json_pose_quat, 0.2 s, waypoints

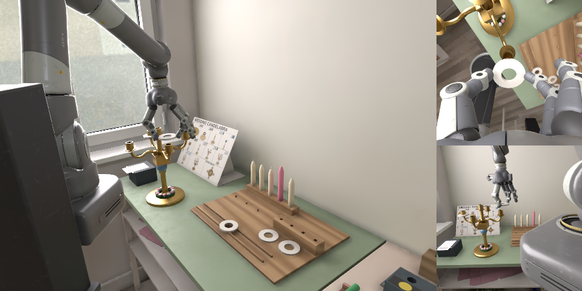R 500 -96 1098, 2 -3 -100, 23 -97 4, 60, tips 0 -43 176, 30 95 176, 0 40 178, -30 95 177. Base. Camera -496 -482 1405, 93 18 -33, 18 -98 -5
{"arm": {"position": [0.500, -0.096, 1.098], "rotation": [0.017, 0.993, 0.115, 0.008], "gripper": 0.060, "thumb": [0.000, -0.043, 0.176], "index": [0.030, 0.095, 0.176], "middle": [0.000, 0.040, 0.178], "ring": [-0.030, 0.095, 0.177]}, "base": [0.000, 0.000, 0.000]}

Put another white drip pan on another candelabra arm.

{"arm": {"position": [0.534, 0.045, 1.097], "rotation": [0.017, 0.999, -0.044, 0.005], "gripper": 0.045, "thumb": [0.000, -0.033, 0.174], "middle": [0.000, 0.024, 0.175], "ring": [-0.030, 0.094, 0.177]}}
